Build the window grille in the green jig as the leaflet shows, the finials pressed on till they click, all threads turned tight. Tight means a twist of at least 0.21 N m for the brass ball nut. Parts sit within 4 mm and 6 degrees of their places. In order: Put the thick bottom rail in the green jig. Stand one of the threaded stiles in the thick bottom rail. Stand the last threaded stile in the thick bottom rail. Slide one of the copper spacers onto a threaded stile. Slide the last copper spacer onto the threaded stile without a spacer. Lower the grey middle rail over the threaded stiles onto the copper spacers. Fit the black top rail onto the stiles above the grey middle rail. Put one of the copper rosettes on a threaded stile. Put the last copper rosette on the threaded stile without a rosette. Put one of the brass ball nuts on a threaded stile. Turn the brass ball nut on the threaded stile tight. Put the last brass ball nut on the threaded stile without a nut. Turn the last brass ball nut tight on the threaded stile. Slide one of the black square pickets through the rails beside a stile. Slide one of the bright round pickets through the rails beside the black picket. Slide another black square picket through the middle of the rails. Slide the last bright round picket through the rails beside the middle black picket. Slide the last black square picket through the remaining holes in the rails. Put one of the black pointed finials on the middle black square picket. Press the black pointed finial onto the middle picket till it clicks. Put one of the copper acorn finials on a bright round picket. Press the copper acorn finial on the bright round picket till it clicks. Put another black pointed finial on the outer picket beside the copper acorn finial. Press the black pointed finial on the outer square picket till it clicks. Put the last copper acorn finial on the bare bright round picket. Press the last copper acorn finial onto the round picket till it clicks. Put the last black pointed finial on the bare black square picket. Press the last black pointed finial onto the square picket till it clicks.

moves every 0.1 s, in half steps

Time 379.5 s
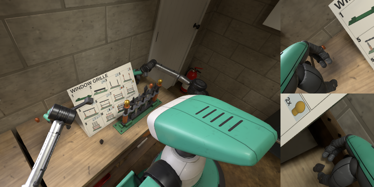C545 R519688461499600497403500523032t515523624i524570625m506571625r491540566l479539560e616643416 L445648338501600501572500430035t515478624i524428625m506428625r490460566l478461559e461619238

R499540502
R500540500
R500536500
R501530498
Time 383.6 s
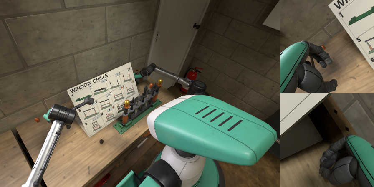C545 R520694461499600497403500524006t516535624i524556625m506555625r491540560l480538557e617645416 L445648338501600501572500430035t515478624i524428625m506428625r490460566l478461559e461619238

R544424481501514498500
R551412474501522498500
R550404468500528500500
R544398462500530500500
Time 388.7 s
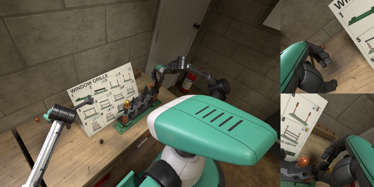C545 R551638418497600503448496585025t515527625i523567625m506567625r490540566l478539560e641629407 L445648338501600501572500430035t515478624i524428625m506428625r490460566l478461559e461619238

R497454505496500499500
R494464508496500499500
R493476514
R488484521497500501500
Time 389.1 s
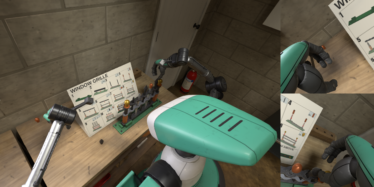C545 R549631420497600500448499585025t515527625i523567625m506567625r490540566l478539560e637627410 L445648338501600501572500430035t515478624i524428625m506428625r490460566l478461559e461619238

R489490519
hold
R498500503
hold
hold
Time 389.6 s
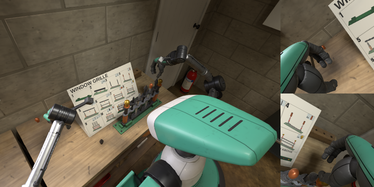C545 R548630423497600499448499585025t515527625i523567625m506567625r490540566l478539560e635627410 L445648338501600501572500430035t515478624i524428625m506428625r490460566l478461559e461619238

R500502500
R498504499
R498508499
R501510498
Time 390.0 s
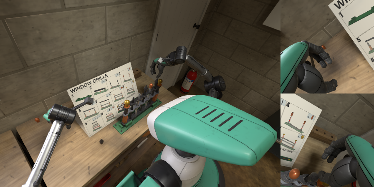C545 R548631423497600499448499586024t515527624i523567625m506567625r490540566l478539560e635627410 L445648338501600501572500430035t515478624i524428625m506428625r490460566l478461559e461619238

R501512498
R502518497t500499500
R503524499
R503528499t500496501
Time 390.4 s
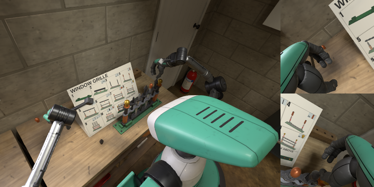C545 R548632422496600499448499586020t515532623i523567625m506567625r490540566l478539560e636628410 L445648338501600501572500430035t515478624i524428625m506428625r490460566l478461559e461619238

R502530501t500494502
R500534500t500491502
Rt500489503
Rt500487504
Rt500485505
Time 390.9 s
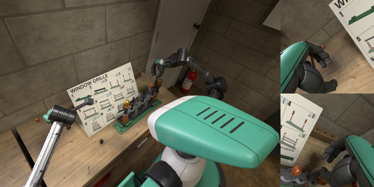C545 R548632421496600499448498586017t515535621i523567625m506567625r490540566l478539560e637628410 L445648338501600501572500430035t515478624i524428625m506428625r490460566l478461559e461619238

Rt500483505
Rt500481504
R499534504t501480504
Rt500480504
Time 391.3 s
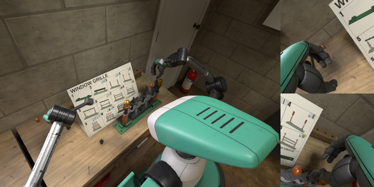C545 R548632421496600499448499586020t515531623i523567625m506567625r490540566l478539560e636628410 L445648337501600501572500430035t515478624i524428625m506428625r490460566l478461559e461619238

Rt500481503
Rt500480503
hold
Rt501482502
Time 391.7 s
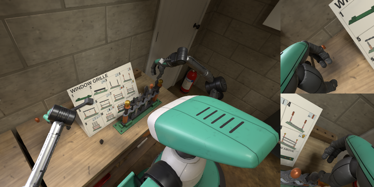C545 R548632421496600499448499586024t515527624i523567625m506567625r490540566l478539560e636628410 L445648338501600501572500430035t515478624i524428625m506428625r490460566l478461559e461619238

hold
hold
hold
hold
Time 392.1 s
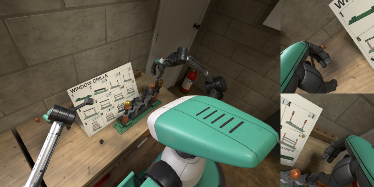C545 R548632421496600498448499586027t514525624i523567625m506567625r490540566l478539560e636628410 L445648338501600501572500430035t515478624i524428625m506428625r490460566l478461559e461619238

R498506503501498498500t502486502 L492496509498492499500t500499500i500501500m501501500
R496476509501494498500e489490505 L482494512499484497500t500496500i500502500m500502500
R486448529503484502500t502492501e480484508 L466496523502476497500t500499500i500501500m500501500
R477434542503476502500t500510499e469480511 L452500528503472495500
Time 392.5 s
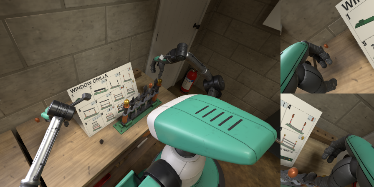C545 R547627424498600498444500583040t516512626i523567625m506567625r490540566l478539560e633626411 L441647340502600502579499438031t516476624i524429625m506430625r490460566l478461559e460617241

R469448557502472501500t499514498e463482512 L442514536503468492500e492488526
R467464564503472499500 L436524546503466492500e487492559
R475488555501478498500t499506499 L436536553503464492500
R484502538502484501500 L439540555504464493500
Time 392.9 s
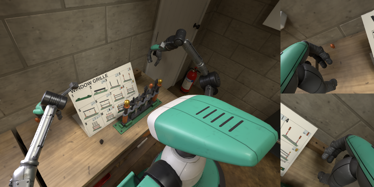C545 R541619436498600498429500570026t515526625i523567625m506567625r490540566l478539560e625623413 L428651349507600505591495459033t515477624i524429625m506430625r490460566l478461559e458615253

R493508517t500501500 L441548552507464497500
R499502504 L442554550507464497500
R500500500500500500500 L443560549507464500500
L442564548507464500500e500516568
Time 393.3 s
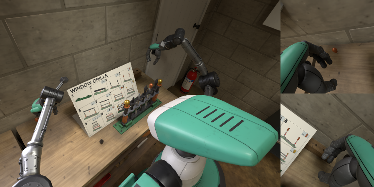C545 R540619438498600499427499568025t515527625i523567625m506567625r490540566l478539560e625624414 L416661360508599511598494483033t515477624i524429625m506430625r490460566l478461559e456617268

L441566542507464500500
L438564535508464503500
L433564528508464506500
L429562520507464507500
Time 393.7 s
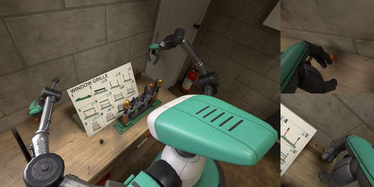C545 R540620438498600499427499568025t515527625i523567625m506567625r490540566l478539560e625624414 L403675368503598517600495509033t515477624i524429625m506430625r490460566l478461559e457623282

L431556507506468506500
L435546497504474508500
L446532491503484507500
L463520490
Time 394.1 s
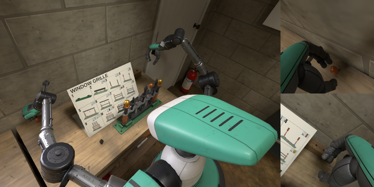C545 R540620438498600499427499568025t515527625i523567625m506567625r490540566l478539560e625624414 L389684369496598520596499527033t515477624i524429625m506430625r490460566l478461559e460630293

L480508494
hold
hold
hold
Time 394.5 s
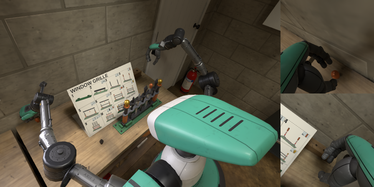C545 R540620438498600499427499568025t515527625i523567625m506567625r490540566l478539560e625624414 L386685368495598520596499527033t515477624i524429625m506430625r490460566l478461559e460631294

L497512501501498503500
L494526501
L496536502
L499538502
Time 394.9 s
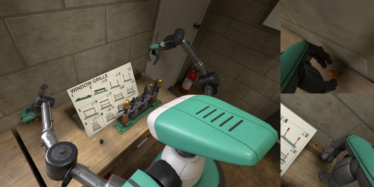C545 R540620438498600499427499568025t515527625i523567625m506567625r490540566l478539560e625624414 L385691368494598520596500528033t515477624i524429625m506430625r490460566l478461559e461634295

L502532501e501508506
L501524498
L500512500
hold
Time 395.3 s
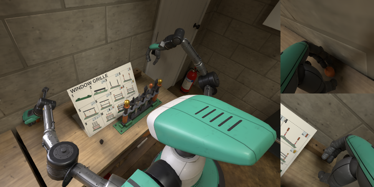C545 R540620438498600499427499568025t515527625i523567625m506567625r490540566l478539560e625624414 L385695369494598520596500528033t515477624i524429625m506430625r490460566l478461559e461635296

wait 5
L500498500
hold
hold
hold
Lt500496500i500505500m500505500
hold
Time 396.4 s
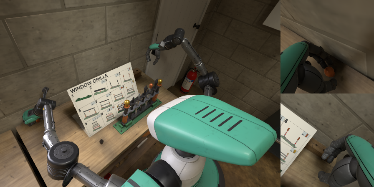C545 R540620438498600499427499568025t515527625i523567625m506567625r490540566l478539560e625624414 L385695369494598520596500528029t516475624i524432625m506432625r490460566l478461559e461635296

Lt500496500i500505500m500505500
Lt499496500i500505500m500505500
Lt499496500i500505500m500505500
Lt500496500i500505500m500505500
